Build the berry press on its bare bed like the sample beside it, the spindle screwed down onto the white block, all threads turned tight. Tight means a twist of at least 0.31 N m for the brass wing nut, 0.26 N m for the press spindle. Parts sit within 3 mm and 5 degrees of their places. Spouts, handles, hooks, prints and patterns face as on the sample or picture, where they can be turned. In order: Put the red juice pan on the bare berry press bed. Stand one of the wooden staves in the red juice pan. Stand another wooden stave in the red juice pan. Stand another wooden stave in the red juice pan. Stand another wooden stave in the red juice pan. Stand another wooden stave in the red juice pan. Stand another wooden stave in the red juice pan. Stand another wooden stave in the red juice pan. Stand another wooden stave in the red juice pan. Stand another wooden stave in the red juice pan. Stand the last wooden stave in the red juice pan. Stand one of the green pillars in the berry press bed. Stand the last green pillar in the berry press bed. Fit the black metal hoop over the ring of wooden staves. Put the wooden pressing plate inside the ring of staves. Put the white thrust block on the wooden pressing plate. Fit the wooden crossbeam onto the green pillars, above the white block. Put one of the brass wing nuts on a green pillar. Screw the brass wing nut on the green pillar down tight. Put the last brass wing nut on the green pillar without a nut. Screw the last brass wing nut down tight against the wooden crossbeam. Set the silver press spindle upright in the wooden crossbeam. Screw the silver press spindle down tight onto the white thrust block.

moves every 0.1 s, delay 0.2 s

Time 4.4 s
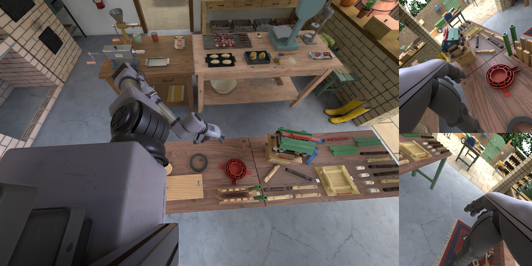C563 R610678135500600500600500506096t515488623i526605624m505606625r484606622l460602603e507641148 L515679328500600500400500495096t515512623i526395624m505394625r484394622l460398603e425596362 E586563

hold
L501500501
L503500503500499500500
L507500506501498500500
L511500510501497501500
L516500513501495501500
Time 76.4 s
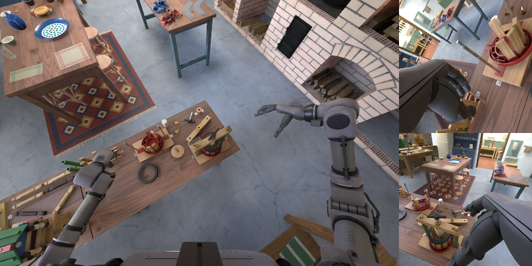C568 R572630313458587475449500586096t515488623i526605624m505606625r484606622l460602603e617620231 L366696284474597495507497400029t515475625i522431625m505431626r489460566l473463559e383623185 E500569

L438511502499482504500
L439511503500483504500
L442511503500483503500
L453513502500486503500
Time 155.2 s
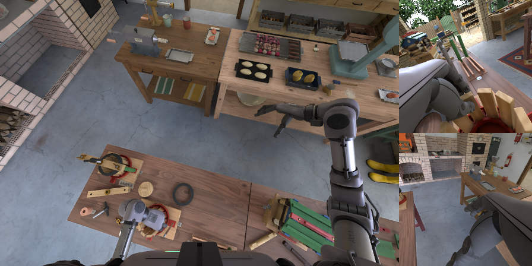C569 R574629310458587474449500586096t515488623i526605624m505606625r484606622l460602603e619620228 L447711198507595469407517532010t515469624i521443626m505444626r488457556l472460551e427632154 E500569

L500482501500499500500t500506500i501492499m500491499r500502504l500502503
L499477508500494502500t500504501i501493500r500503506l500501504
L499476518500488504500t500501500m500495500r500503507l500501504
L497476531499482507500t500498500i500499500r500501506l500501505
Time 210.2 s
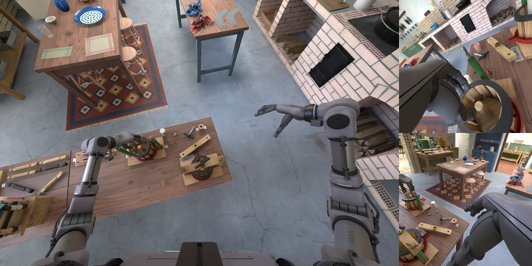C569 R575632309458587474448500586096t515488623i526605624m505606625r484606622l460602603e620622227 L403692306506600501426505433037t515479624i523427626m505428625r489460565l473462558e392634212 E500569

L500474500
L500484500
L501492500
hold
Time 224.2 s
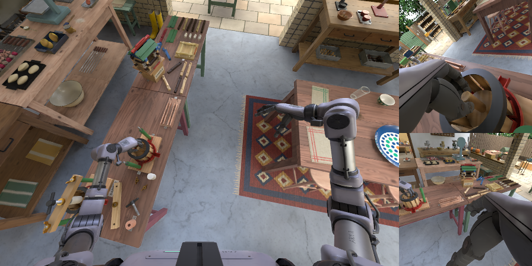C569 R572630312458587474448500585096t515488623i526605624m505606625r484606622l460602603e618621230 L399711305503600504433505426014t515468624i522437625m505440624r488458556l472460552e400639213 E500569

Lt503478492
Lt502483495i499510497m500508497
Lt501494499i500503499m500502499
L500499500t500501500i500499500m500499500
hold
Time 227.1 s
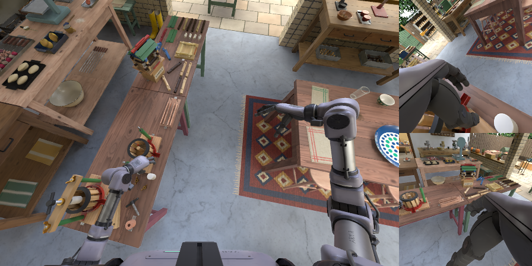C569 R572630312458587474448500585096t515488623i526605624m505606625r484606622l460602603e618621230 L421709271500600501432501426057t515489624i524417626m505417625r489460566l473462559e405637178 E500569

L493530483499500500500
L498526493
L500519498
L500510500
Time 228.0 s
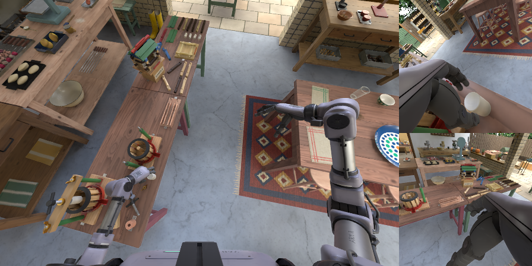C569 R572630312458587474448500585096t515488623i526605624m505606625r484606622l460602603e618621230 L418723262500600500432500426058t515490624i524417626m505417625r489460566l473462559e408638175 E500569

L500483502t500491500i499508500m500508500
L500472506t500489500i499510500m500510500
L499465511t500497500i500502500m500502500
L499468519t501488498i500506499m500506499r500500499l500500498
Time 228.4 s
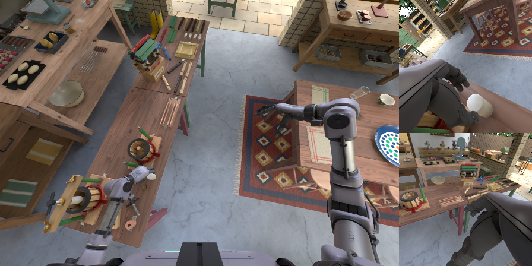C569 R572630312458587474448500585096t515488623i526605624m505606625r484606622l460602603e618621230 L418718263500600500432500426045t515483624i523423626m505423625r489460566l473462559e404635174 E500569

L500473528501500499500t500500499i500503500m500502500r500500501l500501500
L499480540t500501500i500502500m500501500
L494487548501500499500t500492499i500506499m500505499r500500499l500500499
L486490551501500499500t500501501i500501500m500501500r500501500l500500501
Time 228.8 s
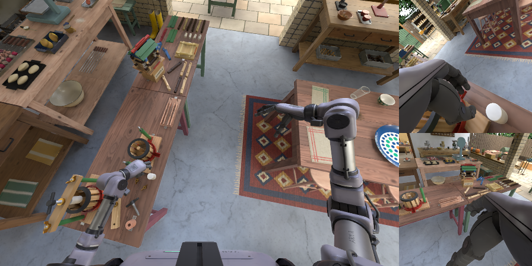C569 R572630312458587474448500585096t515488623i526605624m505606625r484606622l460602603e618621230 L418705273500600501432501426032t515475623i523429625m505429625r489460566l473463559e400636181 E500569

L476490550501500499500t500497500i500503500m500502500r500501500
L469491543501500499500t500504501i500498501m500499501r500500501l500500501
L468494535i500499500
L473500526501499500500
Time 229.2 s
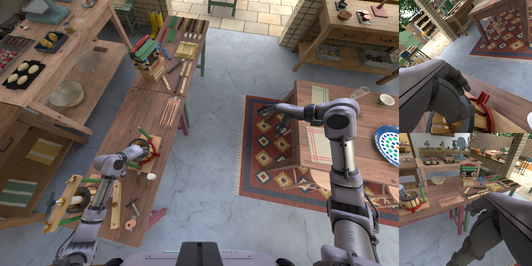C569 R572630312458587474448500585096t515488623i526605624m505606625r484606622l460602603e618621230 L410700295502600502432503426028t515474624i522431625m505430625r489461566l473463560e397638201 E500569

L480506519
L490511509501500500500
L496513503
L499509500
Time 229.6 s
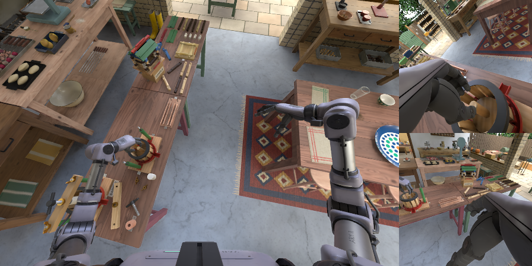C569 R572630312458587474448500585096t515488623i526605624m505606625r484606622l460602603e618621230 L400701305503600503433504426031t515476624i523430625m505430625r489460566l473463559e396637211 E500569

hold
hold
hold
L501507499
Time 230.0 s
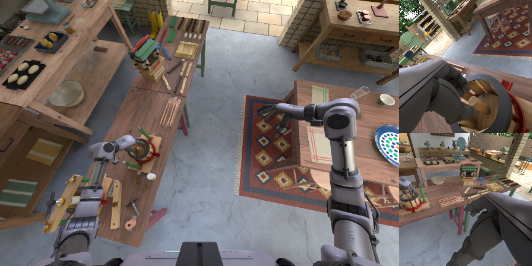C569 R572630312458587474448500585096t515488623i526605624m505606625r484606622l460602603e618621230 L399704305503600503433504426031t515476624i523430625m505430625r489460566l473463559e397638211 E500569

L501514500501499499500
L501516500
L500514500
L500507500
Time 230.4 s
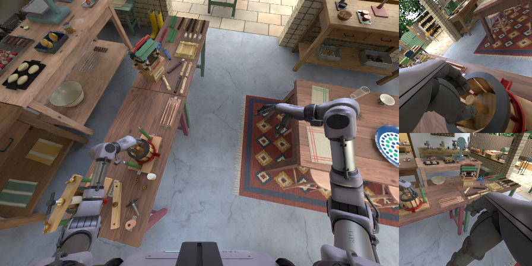C569 R572630312458587474448500585096t515488623i526605624m505606625r484606622l460602603e618621230 L399709305504600504433505426031t515476624i523430625m505430625r489460566l473463559e399639212 E500569

L501502500
hold
L500500500
Lt500498500i500502500m500502500
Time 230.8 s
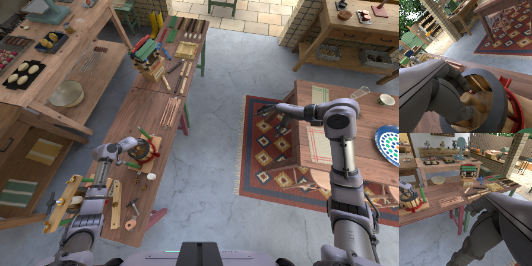C569 R572630312458587474448500585096t515488623i526605624m505606625r484606622l460602603e618621230 L400711305504600504433505426031t515476624i523430625m505430625r489460566l473463559e400640213 E500569

Lt500495500i500505500m500505500
Lt500495500m500505500
Lt500495500i500505500m500505500
Lt500495500i500505500m500505500
Li500505500m500505500
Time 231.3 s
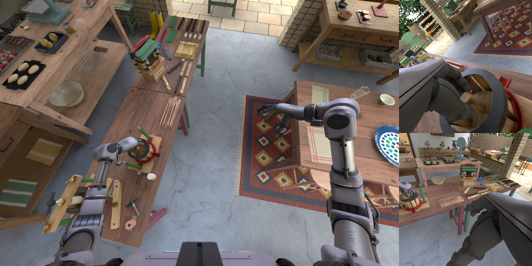C569 R572630312458587474448500585096t515488623i526605624m505606625r484606622l460602603e618621230 L399711305504600504433505426022t515472625i522435625m505435625r489460566l473463559e400640213 E500569

Lt500501500i500501500m500505500
Lt500498499i500502499m500501499
Lt501486496i499506498m500504498r500500499l500500499
Lt502476492i499511497m500508496r500500497l500500497
Lt503473490i499513496m500511495
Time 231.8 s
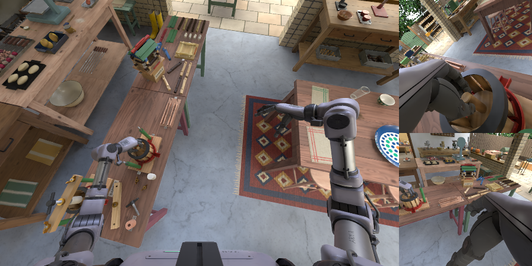C569 R572630312458587474448500585096t515488623i526605624m505606625r484606622l460602603e618621230 L399711305504600504433505426017t515470624i522438625m505439625r489460566l473463559e400640213 E500569

Lr500500497l500500497
Li499514495m500512495r500500497l500500498
Lm500512494l500500498
Lt503474490i499515494r500500497l500500498
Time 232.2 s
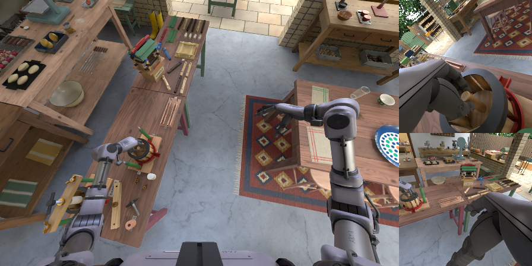C569 R572630312458587474448500585096t515488623i526605624m505606625r484606622l460602603e618621230 L399711305504600504433505426014t515468624i522438626m505439625r489460562l473463556e400640213 E500569

Li499515495r500500497l500499498
L500498500l500499498
L500497499r500499497l500499498
L500497499
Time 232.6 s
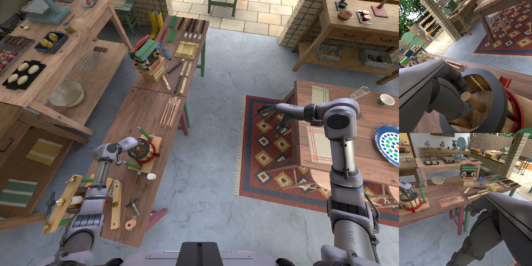C569 R572630312458587474448500585096t515488623i526605624m505606625r484606622l460602603e618621230 L400711305504600504433505426014t515468624i522438625m505440625r489460559l473462553e400640213 E500569

L501499498
L500501499t504474490r500499499l500499499
L500502499
L500502500
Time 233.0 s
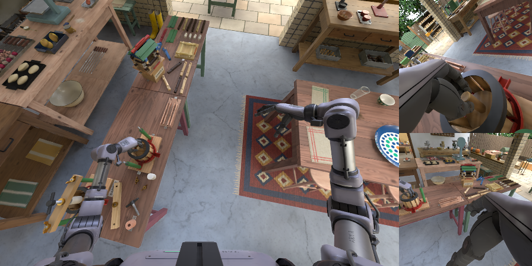C569 R572630312458587474448500585096t515488623i526605624m505606625r484606622l460602603e618621230 L400710304504600504433505426014t515468624i522438626m505440625r488459556l473461552e399639212 E500569

hold
hold
hold
hold
L500499501499500500500
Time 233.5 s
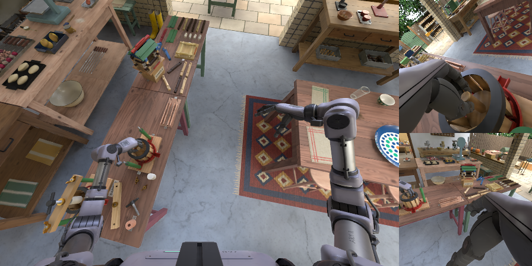C569 R572630312458587474448500585096t515488623i526605624m505606625r484606622l460602603e618621230 L400711304504600504433505426014t515468624i522438626m505440625r488458556l472461551e400640212 E500569

L500497501499500499500
L500497501499500498500
L499499501498500498500
hold
hold
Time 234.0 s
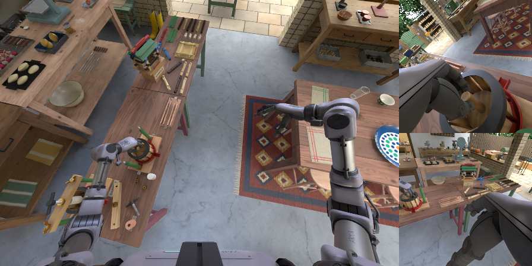C569 R572630312458587474448500585096t515488623i526605624m505606625r484606622l460602603e618621230 L400710305505600502433505426014t515468624i522438626m505440625r488458556l472461551e399639213 E500569

L500501499
hold
hold
hold
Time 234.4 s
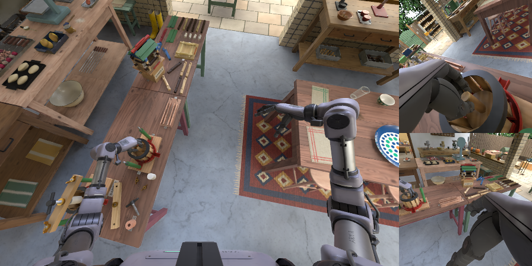C569 R572630312458587474448500585096t515488623i526605624m505606625r484606622l460602603e618621230 L400710305506600501433505426014t515468624i522438626m505440625r488458556l472461551e399639214 E500569

hold
L500501499
hold
L500502499
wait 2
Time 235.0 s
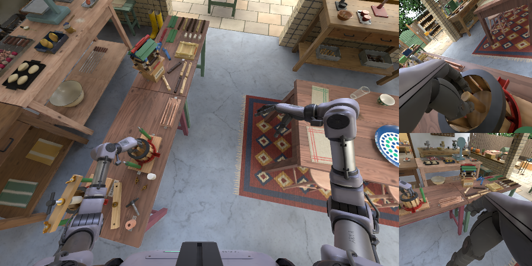C569 R572630312458587474448500585096t515488623i526605624m505606625r484606622l460602603e618621230 L400711304506600501433505426014t515468624i522438626m505440625r488458556l472461551e399639214 E500569

hold
Lt502486496i499508498m500506498r500499500
L500499500t500501500i500501500m500501500r500499500
Li500499500m500499500r500501500
Lr500501500
Lt500499500i500499500m500499500
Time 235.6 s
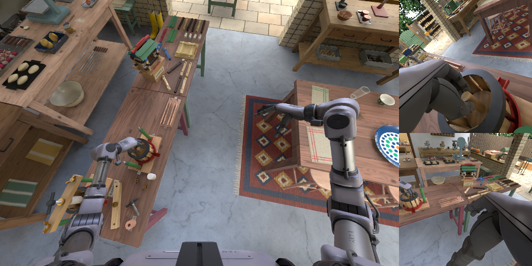C569 R572630312458587474448500585096t515488623i526605624m505606625r484606622l460602603e618621230 L400711304506600501433505426017t515470625i522437626m505439625r488457556l472461551e399639214 E500569

L500498501t500500499i500499500m500499500
L500490500t500504500i500495500m500495500
L501482499t500507499i501493499m500492499r500501505l500501504
L505480495t500506500i500495499m500494500r500501507l501502505
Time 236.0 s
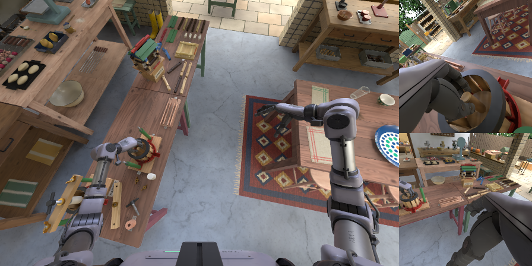C569 R572630312458587474448500585096t515488623i526605624m505606625r484606622l460602603e618621230 L400710305506600502433505426019t515471624i522435626m505437625r488458556l472461551e399639213 E500569

L511483490t500503500i500498500r500501508l501502505
L519490482499501501500l500501504
L524497477t500499500r500500503l500500503
L522500480
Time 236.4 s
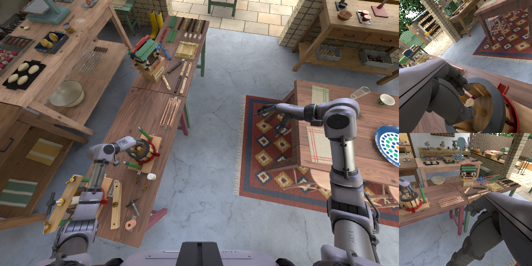C569 R572630312458587474448500585096t515488623i526605624m505606625r484606622l460602603e618621230 L403702301505600501433505426032t515477624i523430625m505431625r489460564l473463556e396638205 E500569

L514501486500500500500
L507500494l500500501
hold
hold
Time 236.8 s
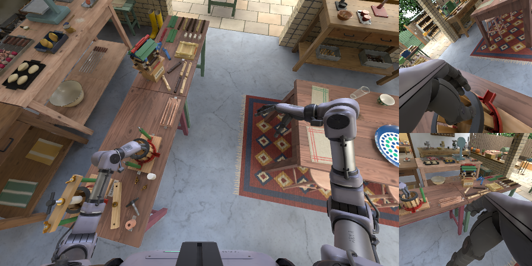C569 R572630312458587474448500585096t515488623i526605624m505606625r484606622l460602603e618621230 L411702294504600501433504426031t515476624i523430626m505431625r489460566l473463559e398639198 E500569

hold
L501501492t500504500i500497500m500496500
L504501482500500501500t500507500i501493500m500493500
L506502469t500510500i501490500m500490500
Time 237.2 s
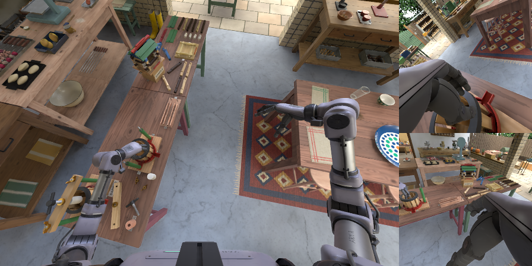C569 R572630312458587474448500585096t515488623i526605624m505606625r484606622l460602603e618621230 L411702294504600501433504426031t515476624i523430626m505431625r489460566l473463559e398638197 E500569

L509503460500500501500t500511500i501490500m500489500
L510506455499500502500
L510511456m500496500
L508520463500500501500
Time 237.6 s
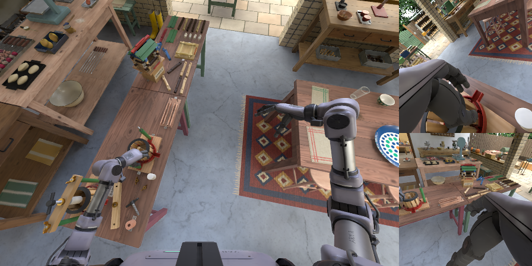C569 R572630312458587474448500585096t515488623i526605624m505606625r484606622l460602603e618621230 L414703279502600501433502426053t515487624i524419626m505419625r489460566l473463559e396634182 E500569

L506528471i500499500
L505533483499500501500
L503535491
L501528497
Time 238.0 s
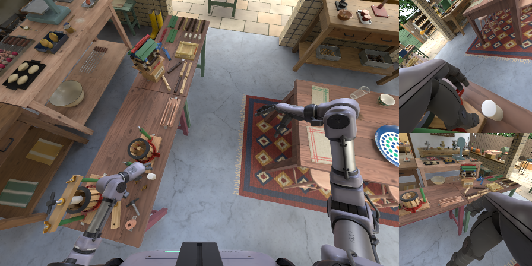C569 R572630312458587474448500585096t515488623i526605624m505606625r484606622l460602603e618621230 L418712264501600500433501426058t515490624i524417626m505417625r489460566l473463559e403634173 E500569

L500518499500500501500
L499508500
L500503500
hold
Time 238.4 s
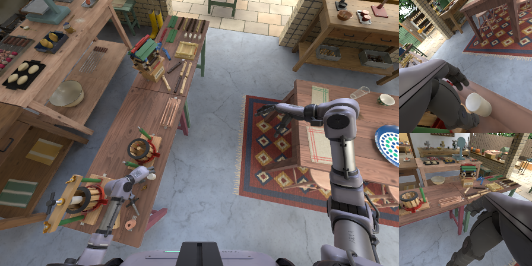C569 R572630312458587474448500585096t515488623i526605624m505606625r484606622l460602603e618621230 L418723263499600500433499426059t515490624i524417626m505417625r489460566l473463559e408638175 E500569

hold
L501503500t500497500i500501500m500502500
L501508500t500494500i500505500m500505500
L501511500
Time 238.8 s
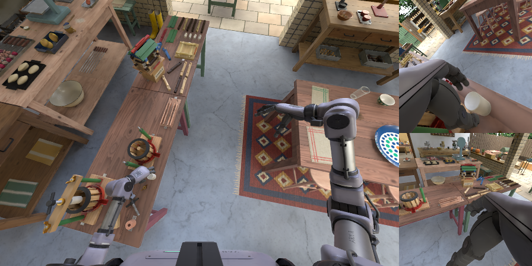C569 R572630312458587474448500585096t515488623i526605624m505606625r484606622l460602603e618621230 L418724263499600500433499426059t515490624i524417626m505417625r489460566l473463559e408638176 E500569

L500511500t500495500i500505500m500505500
L500511500t500496500i500505500m500505500
L500510500t500496500i499506500m500505500
L500507500t500497500i499506500m500505500
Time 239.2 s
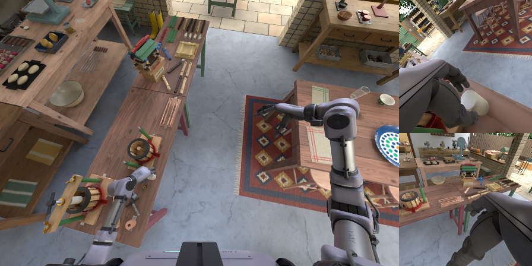C569 R572630312458587474448500585096t515488623i526605624m505606625r484606622l460602603e618621230 L418728263499600500433499426047t515484624i523422626m505422625r489460566l473463559e411640177 E500569

L499505500t500497500i499506500m500505500
Lt500497500i499506500m500505500
Lt500496500i499507499m500505500
Lt500501500i500501499m500505500
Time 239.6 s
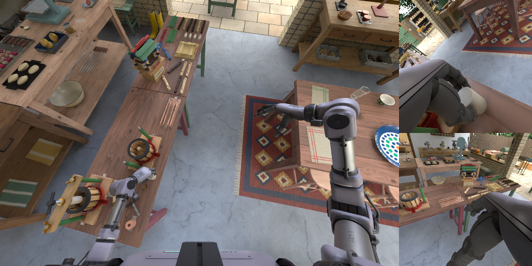C569 R572630312458587474448500585096t515488623i526605624m505606625r484606622l460602603e618621230 L418731263499600499433499426036t515480624i523429626m505429625r489460566l473463559e412641179 E500569

Lt500499500i500502499m500501500
L500499500t501489499i499506499m500503499r500500499l500500499
L501492500t502479496i499511498m500507497r500500497l500500497
L500482500
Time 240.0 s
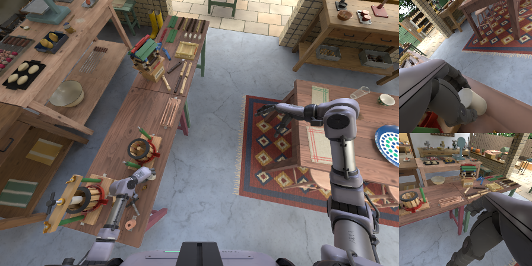C569 R572630312458587474448500585096t515488623i526605624m505606625r484606622l460602603e618621230 L418731263499600499433499426034t515481624i522431625m505432626r489460565l473463559e412641178 E500569

L499469500t502480495i499512497m500509497r500500497
L499458500t502479495i499513497m500510497r500500497l500500498
L499450502t502476494i499514496m500511496l500500498
L498445505t503474493i499516496m500512496r500500497l500500498
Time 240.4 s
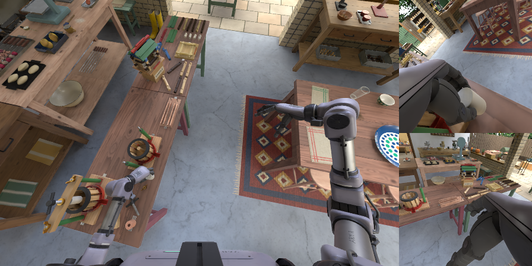C569 R572630312458587474448500585096t515488623i526605624m505606625r484606622l460602603e618621230 L418719263499600500433499426032t515479624i522432626m505432625r489460561l473463556e406636174 E500569

L495450512t503473492m500512495l500500498
L492457521r500499497l500499498
L487468532500500499500l500499498
L483475541
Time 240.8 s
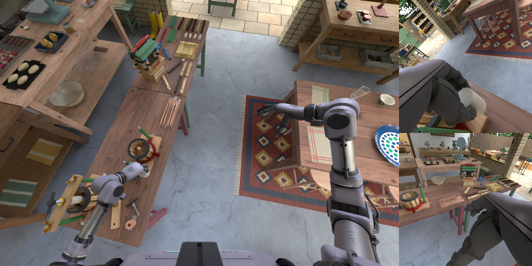C569 R572630312458587474448500585096t515488623i526605624m505606625r484606622l460602603e618621230 L416697268499600500433499426032t514479624i522432626m505433625r488459558l473462554e390626174 E500569

L481484547r500499499l500499498
L479490551
L479493551
L481495547
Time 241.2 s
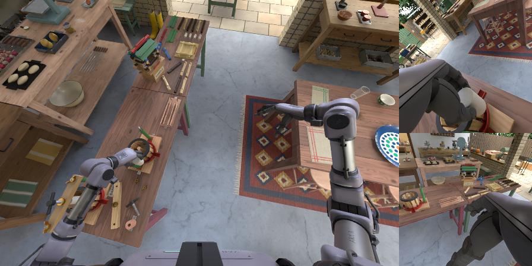C569 R572630312458587474448500585096t515488623i526605624m505606625r484606622l460602603e618621230 L408689287500600499433500426032t514479624i522432626m505432625r488458557l473461551e385628192 E500569

L485501537
L489507527
L494512514
L498514505
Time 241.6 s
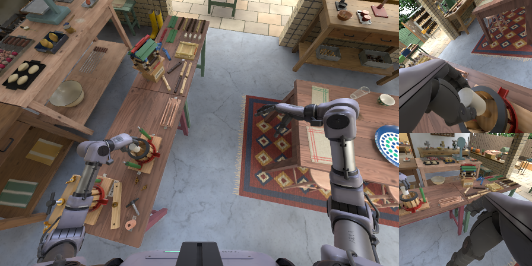C569 R572630312458587474448500585096t515488623i526605624m505606625r484606622l460602603e618621230 L401690304500600499433500426032t514479624i522432626m505432625r488458556l472461551e391634208 E500569

L500509500
hold
hold
hold
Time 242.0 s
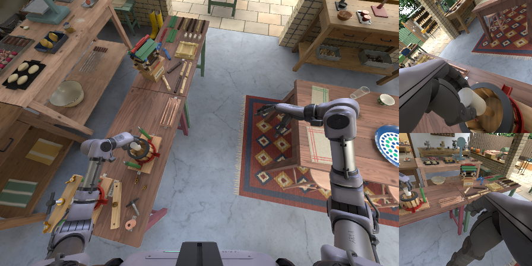C569 R572630312458587474448500585096t515488623i526605624m505606625r484606622l460602603e618621230 L400694305500600499433500426032t514479624i522432626m505432625r488458556l472461551e394636210 E500569

L500500500
L500502500499500499500
L500504500
L500505501499500499500
L500505501
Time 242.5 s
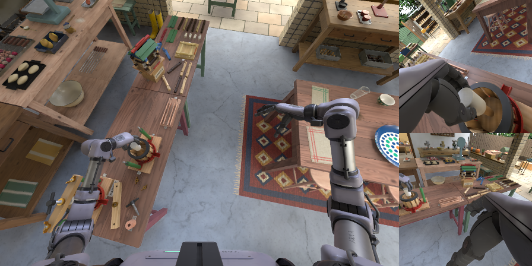C569 R572630312458587474448500585096t515488623i526605624m505606625r484606622l460602603e618621230 L400695305501600499433499426032t514479624i522432626m505432625r488458556l472461551e394636210 E500569

L500506500
L500506500
L500506500
L500505500
